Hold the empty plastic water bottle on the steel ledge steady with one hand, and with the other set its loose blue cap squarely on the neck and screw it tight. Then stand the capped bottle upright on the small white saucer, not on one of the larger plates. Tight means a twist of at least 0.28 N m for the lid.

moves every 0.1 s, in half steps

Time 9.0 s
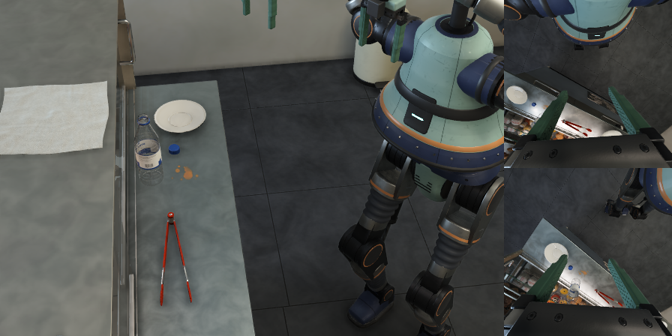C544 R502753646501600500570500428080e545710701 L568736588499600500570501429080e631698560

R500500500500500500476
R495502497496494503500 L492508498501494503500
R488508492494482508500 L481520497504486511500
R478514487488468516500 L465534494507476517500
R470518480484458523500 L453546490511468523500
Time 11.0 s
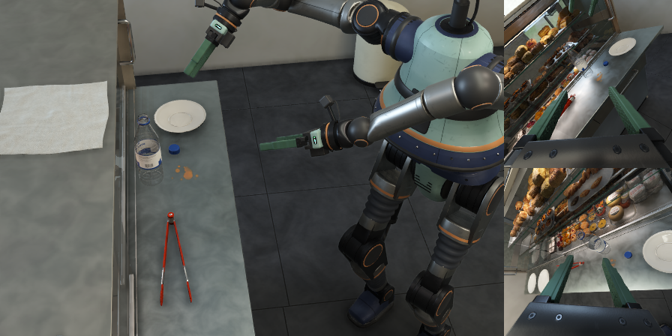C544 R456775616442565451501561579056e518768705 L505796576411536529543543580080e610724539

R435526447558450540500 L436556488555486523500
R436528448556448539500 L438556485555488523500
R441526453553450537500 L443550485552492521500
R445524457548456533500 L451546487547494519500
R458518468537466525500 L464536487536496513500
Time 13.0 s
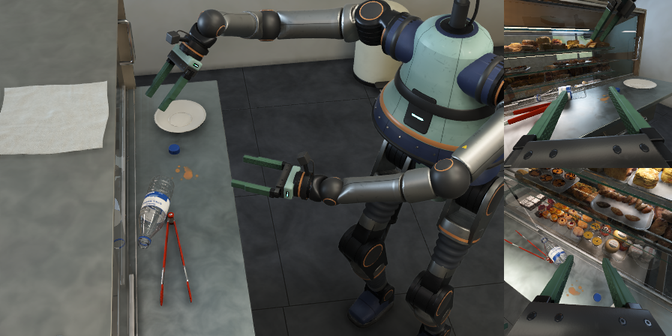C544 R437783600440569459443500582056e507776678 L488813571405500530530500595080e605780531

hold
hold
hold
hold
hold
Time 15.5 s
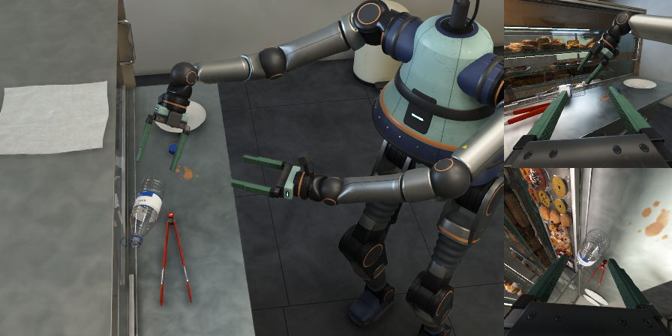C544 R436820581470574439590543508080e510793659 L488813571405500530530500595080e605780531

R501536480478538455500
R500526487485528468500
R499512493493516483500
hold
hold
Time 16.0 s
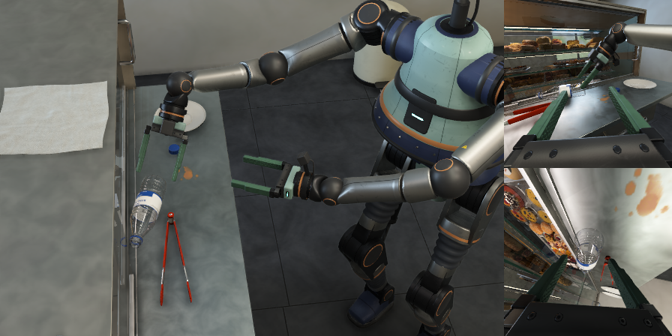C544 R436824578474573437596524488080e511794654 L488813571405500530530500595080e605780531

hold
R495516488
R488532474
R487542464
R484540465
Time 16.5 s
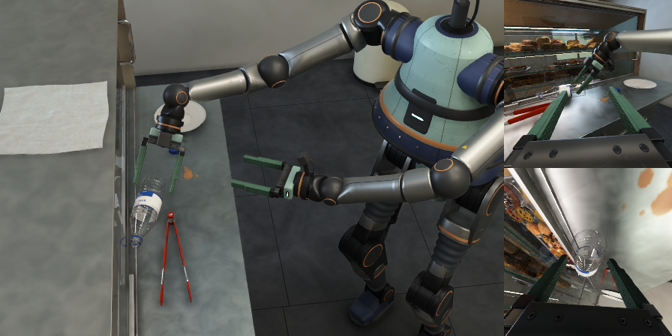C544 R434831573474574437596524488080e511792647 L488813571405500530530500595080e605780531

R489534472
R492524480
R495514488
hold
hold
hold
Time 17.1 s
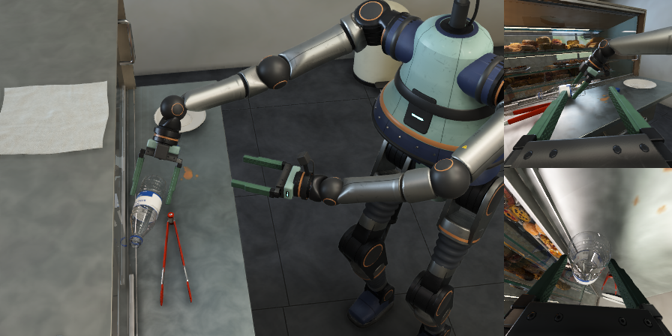C544 R432836569474573437596524488080e511787639 L488813571405500530530500595080e605780531

R499500502500500500497
hold
hold
R500500500500500500497
hold
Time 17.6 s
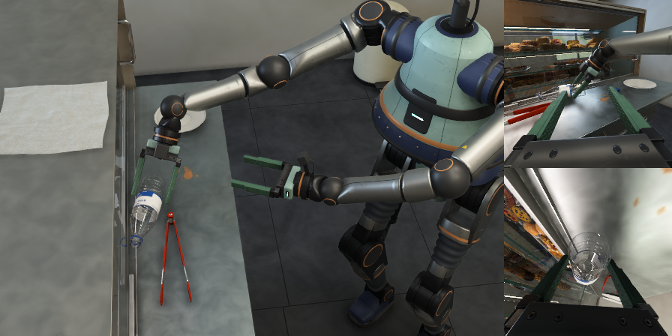C544 R432836569474573437596524488074e511787639 L488813571405500530530500595080e605780531

R500500500500500500497
hold
R500500500500500500497
hold
R500500500500500500497
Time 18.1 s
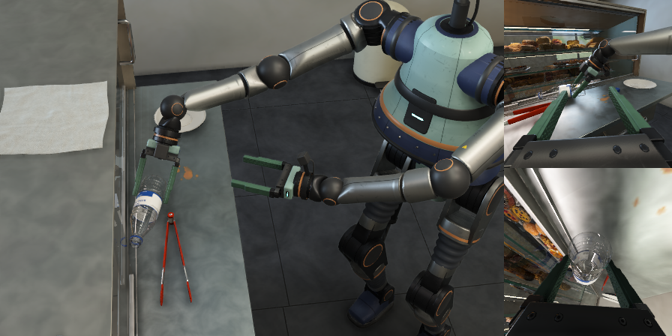C544 R432836569474573437596524488068e511787639 L488813571405500530530500595080e605780531

hold
R500500500500500500497
hold
hold
hold
R500500500500500500497
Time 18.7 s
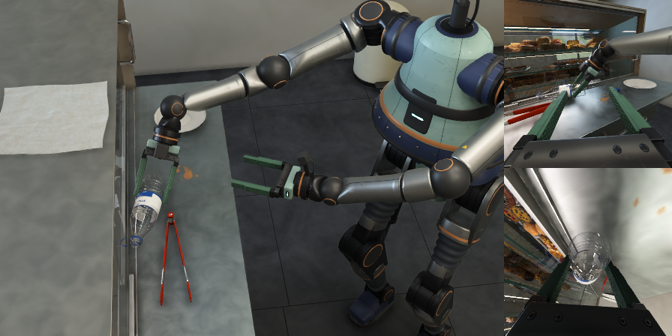C544 R432836569474573437596524488063e511787639 L488813571405500530530500595080e605780531

R500500500500500500496
R500500500500500500508
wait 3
R504484500496500500500
R509468500493502501500
R515452501488502501500
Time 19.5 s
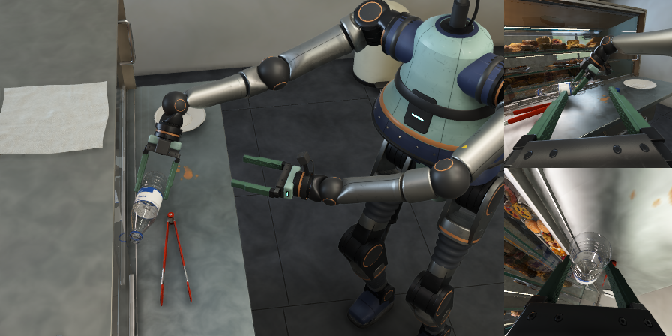C544 R434831569473571435596524486063e511790643 L488813571405500530530500595080e605780531

R521440499484502501500
R520442501487502500500
R517452502489502499500
R509472500493502501500
hold
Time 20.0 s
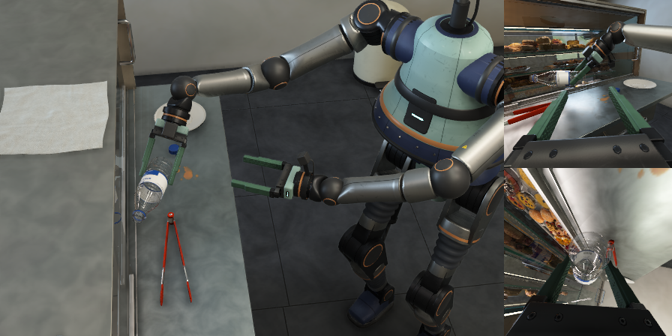C544 R438819569471564429596523482063e512796651 L488813571405500530530500595080e605780531

hold
hold
hold
R519500507491500500500 L500498500511500496500
R541500516484502501500 L500496500523500494500
R561498526475504501500 L499492502537498489500
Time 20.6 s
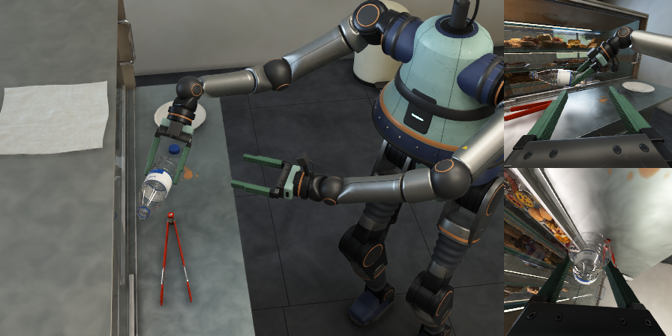C544 R442819571470560426595522480063e515802657 L488812571405500530530491595080e605781531

R579498530469504500500 L498490499548498484500
R589498533464504500500 L498488499561498481500e504506497
R589496533462504499500 L499486502565498481500
R590496534462502499500 L499486502561498481500
R586496534467502499500 L498488499553498484500
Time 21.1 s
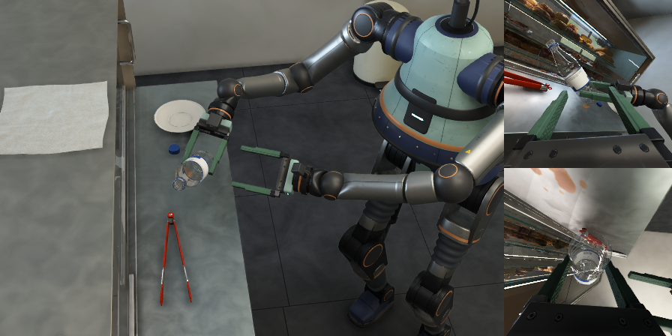C544 R465819580467533412594514470063e535821679 L488809571404500528522439576080e607783530

R571496529471502499500 L498492499542498487500
R550496520478500500500 L500494500530498493500
R524498510 L500496500515500496500
R508500502
hold
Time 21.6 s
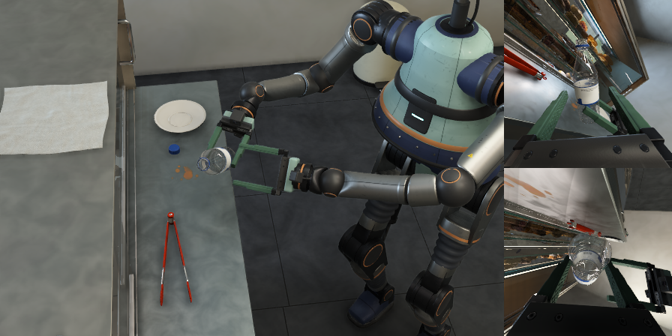C544 R477818585466519408594509467063e548826686 L487808571404500527517421559080e608785530

hold
L486502502
R500500500498500499500 L469504505
L455504509502500501500e464498540
L448502510
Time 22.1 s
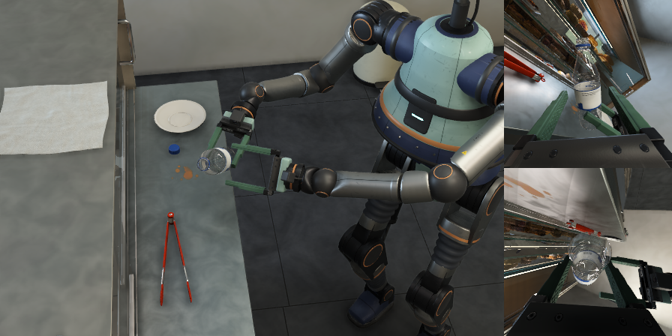C544 R477818585466519408594508467063e548826686 L481808572404500527517421559080e603786535

L445500513
R500500500 L446502513
L455502513
L466500510
L480500504
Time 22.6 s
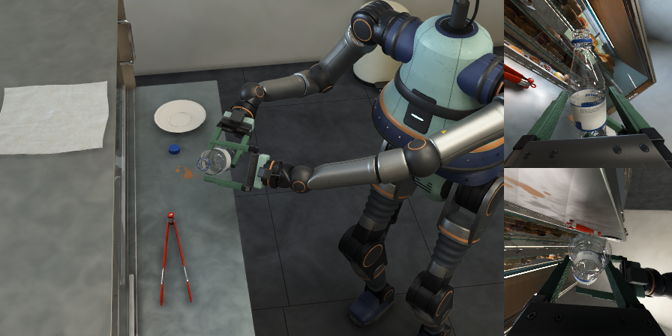C544 R477818585466519408594508467063e548826686 L469808576404499527517421559080e592783552

hold
L499500497
hold
L500500500500500500497
hold
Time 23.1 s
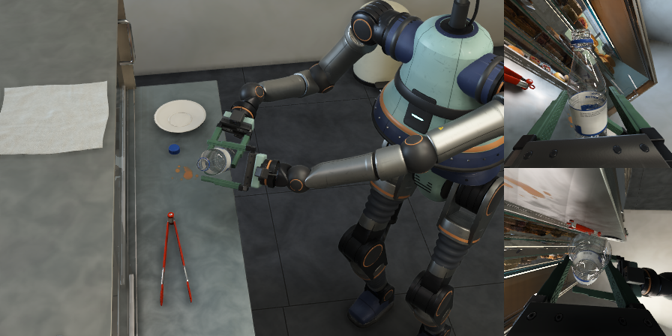C544 R477818585466519408594508467063e548826686 L468808576404499527517421559078e592783554

hold
L500500500500500500497
hold
L500500500500500500497
hold
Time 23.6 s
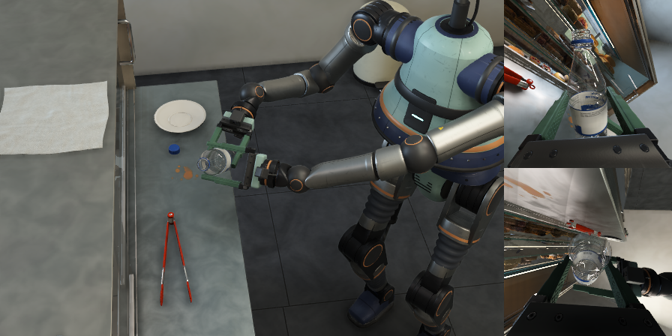C544 R477818585466519408594508467063e548826686 L468808575404499527517421559071e592783554

L500500500500500500497
hold
L500500500500500500497
hold
L500500500500500500497
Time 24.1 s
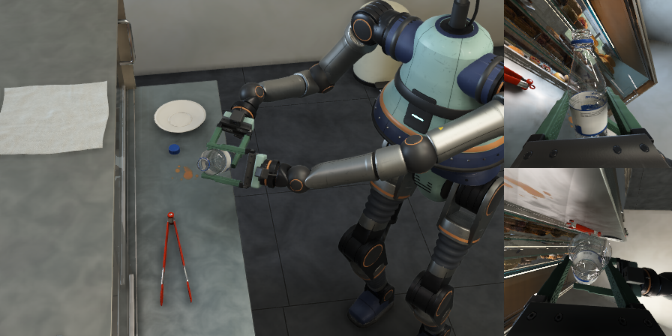C544 R477818585466519408594508467063e548826686 L468808575404499527517421559065e592783554

hold
hold
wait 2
R500500500500500500518 L500500500500500500497
L500500500500500500496
L500500500500500500508
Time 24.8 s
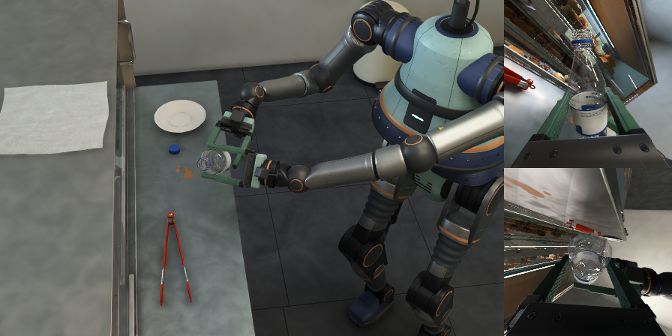C544 R477818585466518408594508467075e548826686 L468808575404499527517421559062e592783554

hold
L500500500500500500508
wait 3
R503496508 L500500500496500500500
R510490525 L502500501487500503500
R506488550508500502500 L502500501477500506500
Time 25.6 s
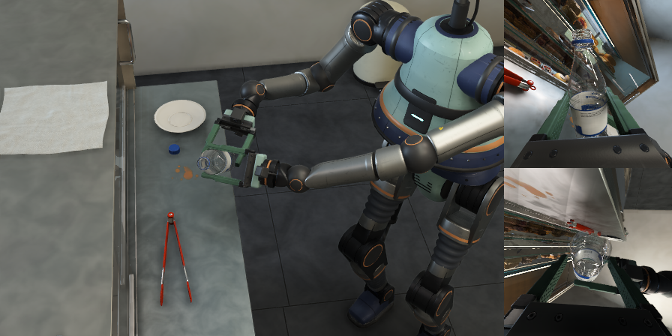C544 R478817587466518408594508467080e549826688 L468808576404500527518424562062e592783553

R492492570520498505500 L502500501468500511500
R466504568533492510500 L502500501460498513500
R434520556547488514500 L502502501451498513500
R412530550557486515500 L502504501446500513500
R407534548560482514500 L501508503445500515500
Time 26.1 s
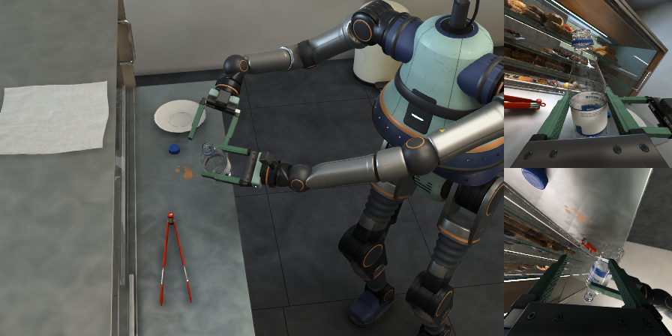C544 R465820604470547417594527481080e535811699 L468809576404500527524457587062e592783553

R412532548559480512500 L501510503448500514500
R423530547557480506500 L501512503455500513500
R439524541556484499500 L502512501463500511500
R462516530555488492500 L502510501474500507500
R477510524555492487500 L502506501482500504500
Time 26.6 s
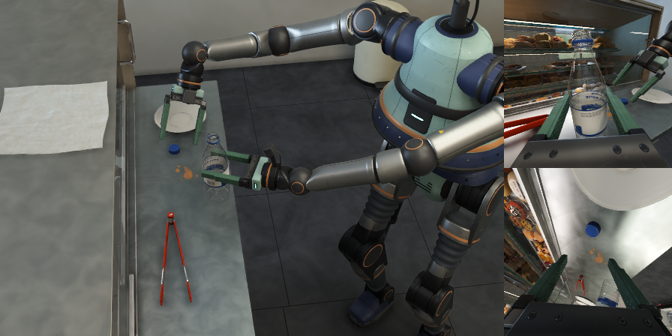C544 R447828615482584449594530516080e515793686 L469812576404500527527496596062e592786554

R486506520555494485500
R488502519551496483500
R490500515546496483500
R493498514540496487500
R495498511531496491500
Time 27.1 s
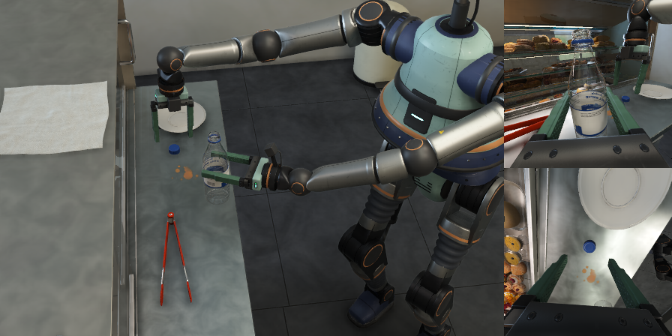C544 R443829621497600491596505529080e506781661 L469812576404500527527500596062e593786554

R496500507519498494500
R499500502508498497500
hold
hold
R499518502499500502497 L500506500
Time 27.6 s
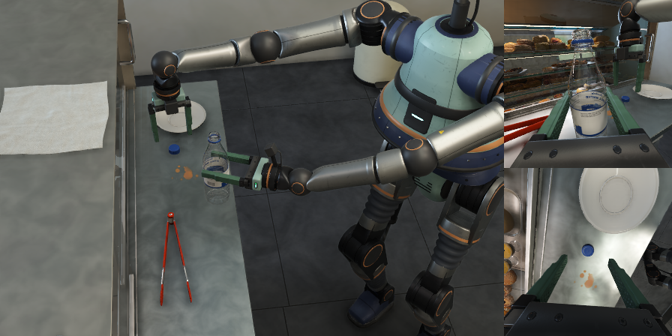C544 R443828622500600500595500531080e505778655 L469812576404500527527500596062e593786554

R498538504 L500512500
R498550504500502500497 L499512502
R497550501 L500508500
R497540501500500500497 L500506500
R499528502 L501508498
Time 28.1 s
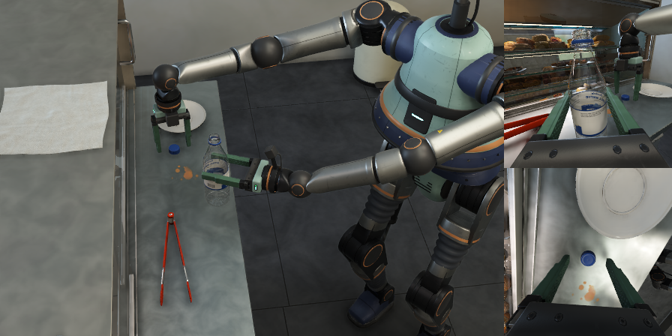C544 R443840622500600500595500530071e506782654 L469814577404500527527500596062e592787556

R500516500500500500497
hold
R499500497500500500497
hold
R500500500500500500497
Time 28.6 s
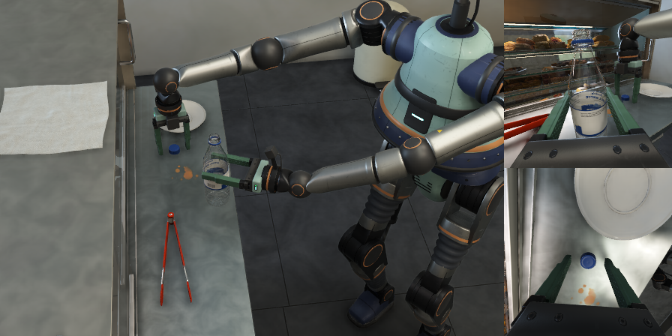C544 R443842622500600500595500530065e507783654 L469814577404500527527500596062e592787556

hold
R499500502500500500497
hold
R498502499500500500497
hold
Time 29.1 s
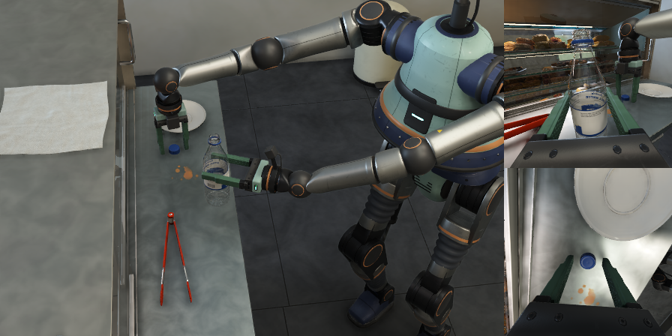C544 R443842623500600500595500530056e507783654 L469814577404500527527500596062e592787556

R499500497500500500497
R500500500
R500500500500500500497
hold
R500502500500500500497
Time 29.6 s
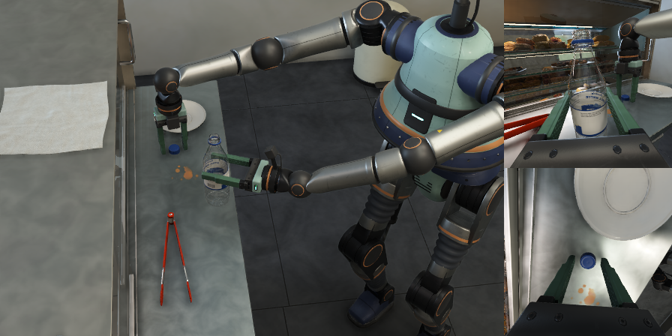C544 R443842622500600500595500530050e507783654 L469814577404500527527500596062e592787556

L501506498
R498500499500500500497 L501502498
hold
R500500500500500500497
hold
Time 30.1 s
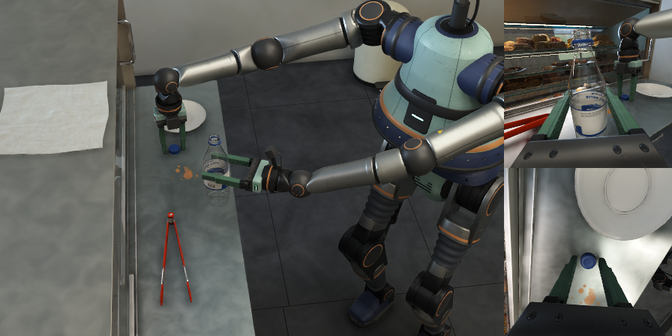C544 R443842622500600500595500530041e507783654 L469814577404500527527500596062e592787556

R500500500500500500497
hold
R500500500500500500497
hold
R500502500500500500497
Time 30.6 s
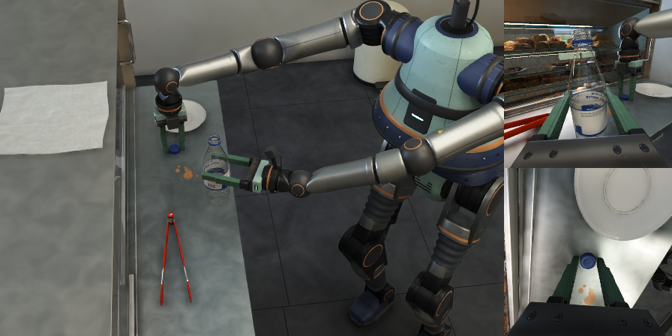C544 R443842622500600500595500530035e507783655 L469814576404500527527500596062e592787556

hold
R500500500500500500497
hold
R500500500500500500490
R498500499500500500490
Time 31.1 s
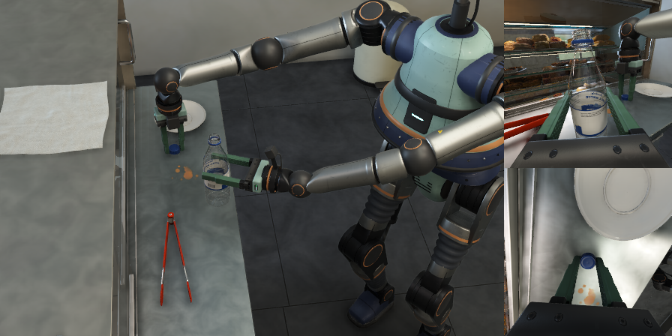C544 R443842622500600500595500530031e507783655 L469814576404500527527500596062e592787556

R498498499500498500490
R500482500500490500500
R501462498500480500500
R506438492500464500500
R514420480501452498500
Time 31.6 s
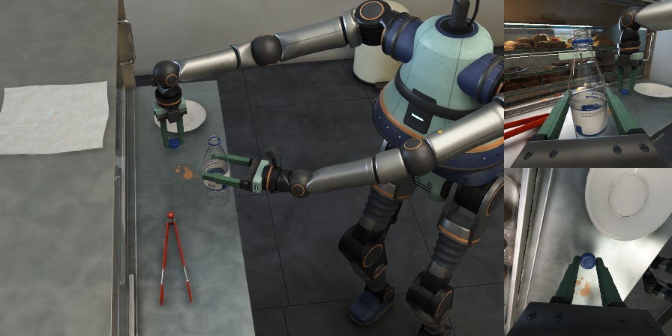C544 R443834622499600500589501545031e506781656 L469814576404500527527500596062e592787556

R526414462501442498500
R538412445500436500500
R544414439500434500500
R545414437501436498500
R543412436501436498500
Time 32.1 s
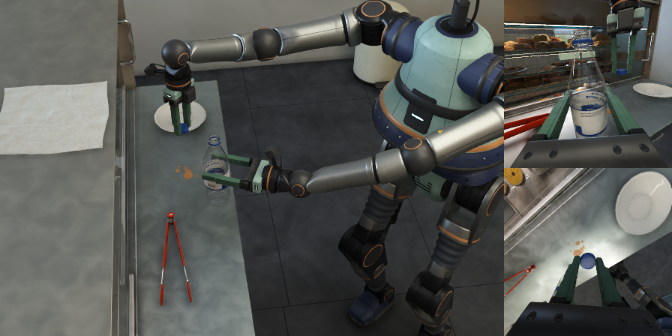C544 R452812609499600500554500584031e505773651 L469814576404500527527500596062e592787556

R543412436498434499500e502448461
R543414436498434499500e505434467 Le500498500
R542416438500436500500e511426465
R546422434500432500500e516424459
R549436428498430499500e522436451
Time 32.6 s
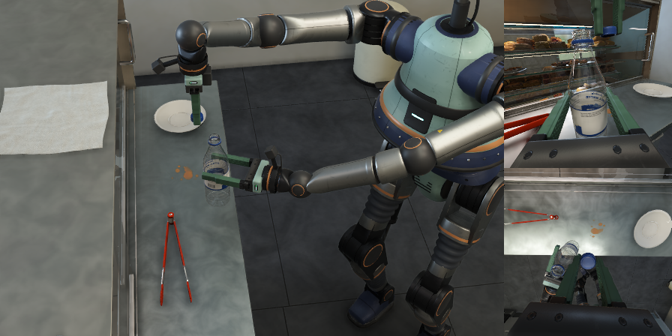C544 R464788592499600500495500600031e507755640 L469814576404500527527500596062e592787556

R549464428498432499500e523460453
R543498436500440500500e518484464
R529520456500460500500
R512528479498482499500
R503522495
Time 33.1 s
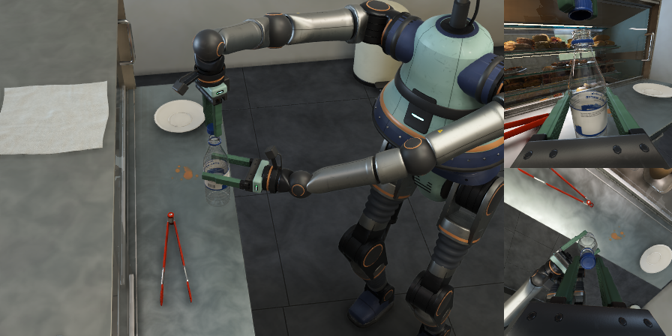C544 R475785576500600500445500584031e511751632 L469814576404500527527500596062e592786556

hold
hold
hold
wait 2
R497500501
hold
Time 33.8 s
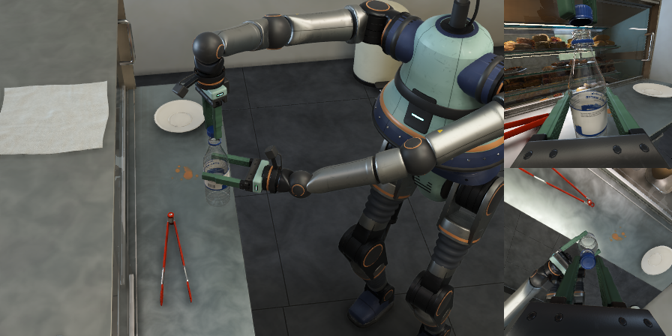C544 R475786576500600500445500584031e510752633 L469814576404500527527500596062e592786556

hold
hold
R501506498
R501510498
R500510500
R500508500
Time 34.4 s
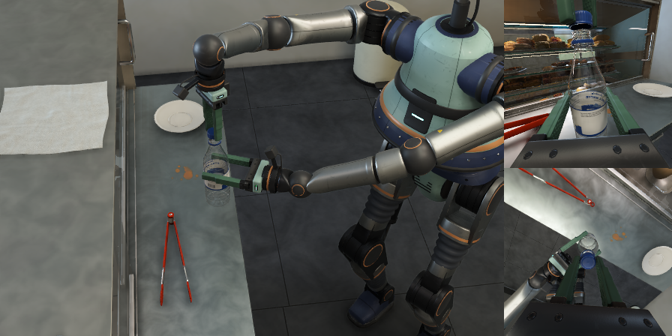C544 R475788576500600500445500584031e510752633 L469814576404500527527500596062e592786556

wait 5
R501500498
hold
hold
hold
R498502499
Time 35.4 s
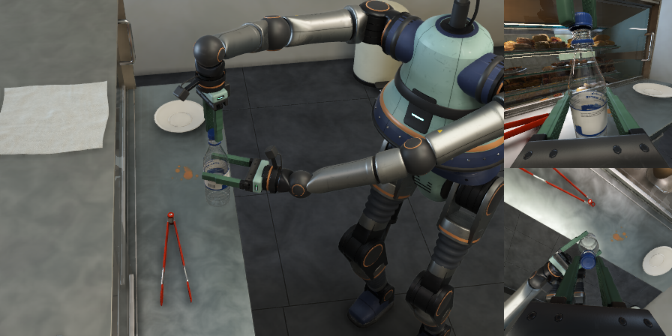C544 R475788576500600500445500584031e510753633 L469814576404500527527500596062e592786556

R498506499
R500508500
R499508502
R499512502
R497516501
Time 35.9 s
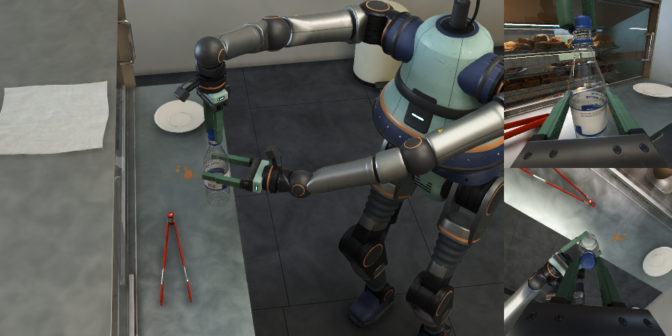C544 R475789576500600499445500584031e510753633 L469814576404500527527500596062e592787556

hold
hold
R497510501
R497504501
R497500501
R499498502
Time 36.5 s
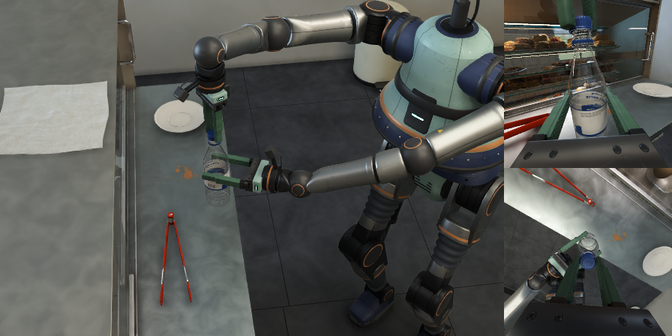C544 R475789576500600500445500584031e510753633 L469814576404500527527500596062e592786556

hold
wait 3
R498502499
R498504499
R501506498
R500506500
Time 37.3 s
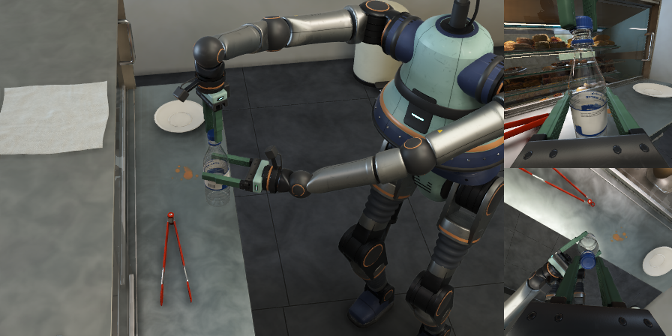C544 R475789576500600500445500584031e510753633 L469814576404500527527500596062e592787556

R500508500
hold
hold
hold
R498504499
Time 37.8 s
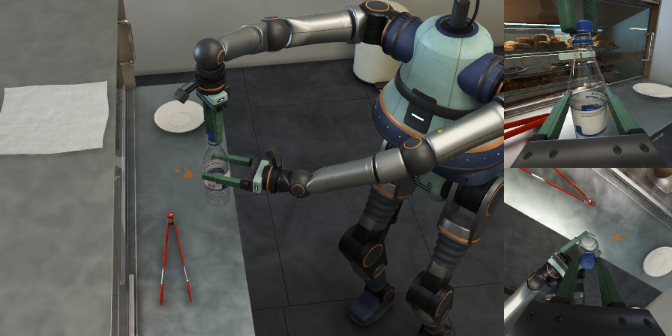C544 R475790576500600500445500584031e510754634 L469814576404500527527500596062e592786556

R498506499502504501500
R500504500502526501500
R500502500500554500500
R498502499500582500500
R498502499500600500500
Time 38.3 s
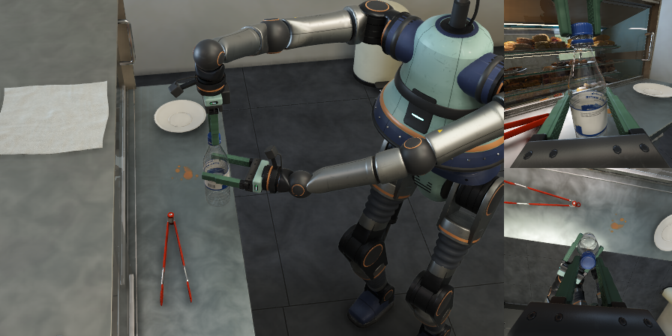C544 R475790576500600500490500600031e510755633 L469814576404500527527500596062e592786556

R500502500500606500500
R500502500500610500500e499502502
R498502499500610500500
R498502499500612500500
R498502499500608500500
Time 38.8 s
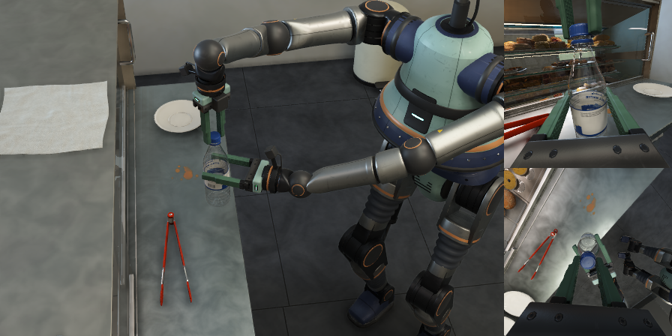C544 R475791576500600500581500559031e510756633 L469814576404500527527500596062e592786556

R498502499500608500500
R498502499500610500500e500498500
R500502500500610500500
R497502501500610500500
R498502499500610500500
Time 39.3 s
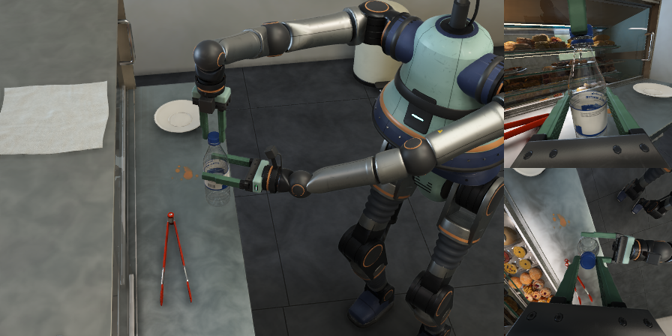C544 R475791576500600500592500461031e510757632 L469814576404500527527500596062e592787556

R498502499500610500500
R500502500500610500500e498496504
R500502500500610500500
R498502499500610500500
R498502499500610500500
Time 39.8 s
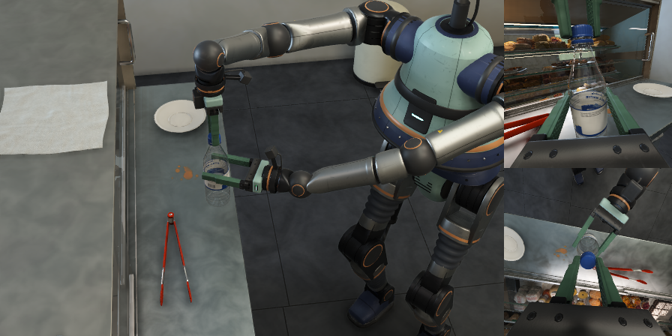C544 R475791576500600500513500401031e510757632 L469814576404500527527500596062e592787556

R500502500500610500500
R500502500499610502500e496494509
R500502500500606500500
R497502501500594500500
R498502499500580500500
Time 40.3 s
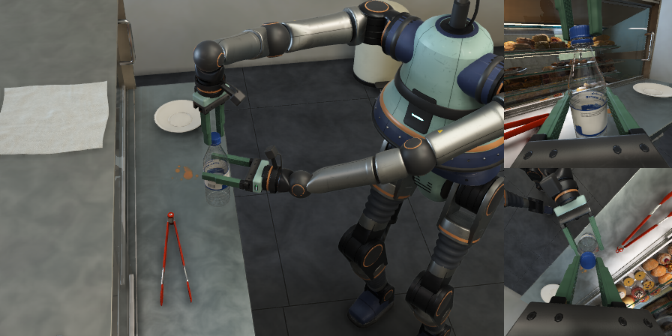C544 R475791576500600500426500432031e510757632 L469814576404500527527500596062e592787556

R498502499499560502500
R498502499499542502500
R498502499500524500500
R497502501499514502500
R497502501499508502500 L497500501
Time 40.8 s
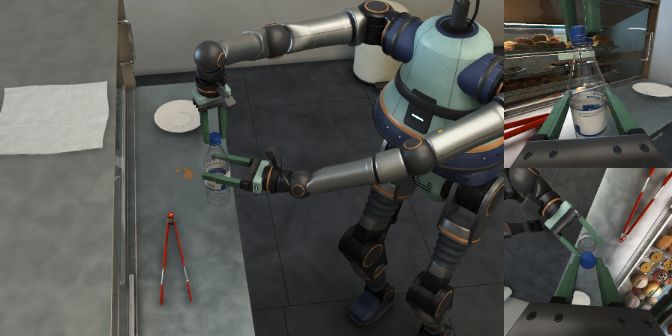C544 R475791576500600500410500456031e510758632 L469814576404500528528500596062e592786556

L497500501500498500507
hold
hold
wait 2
L498500499500500500507
hold
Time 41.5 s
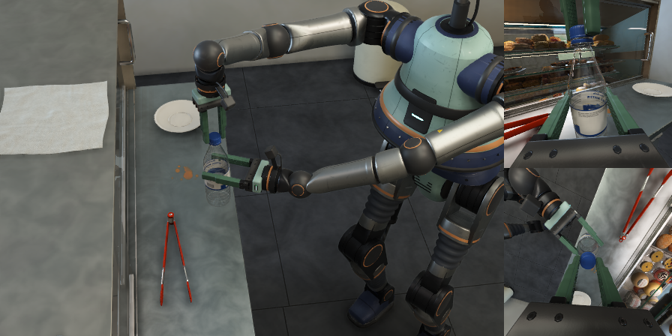C544 R475791576500600500410500456031e510758632 L469814577404500528528500596061e592786556

hold
R498504499499504502500
R498508499499508502500 L498500499500498500507
R498508499500514500500
R496508498500520500500 L498500499
